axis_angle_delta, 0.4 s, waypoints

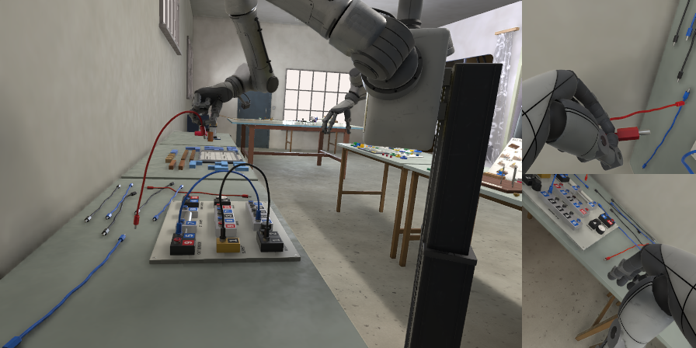R 309 -540 302, 0 0 -100, 71 71 0, 104, tips 9 -10 133, 25 112 135, 7 113 135, -11 113 131. L 570 189 339, -17 68 -72, -94 -33 -9, 0, tips 18 -42 123, 19 -58 124, 7 -49 67, -11 -46 60. Base. Camera 17 1041 400, 38 -90 -20, -92 -40 5

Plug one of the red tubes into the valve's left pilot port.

right position: 0.0 -0.1 0.0; thumb: 0.0 0.0 0.0; index: 0.0 0.0 0.0; middle: 0.0 0.0 0.0; ring: 0.0 0.0 0.0
left position: -7.1 -0.2 -1.5; rotation: 0.70 0.25 0.67 17.5; thumb: 0.3 -2.6 -1.3; index: 0.6 2.5 -1.7; middle: 0.0 0.1 0.1; ring: 0.0 0.1 0.0
base: 0.0 0.0 0.0
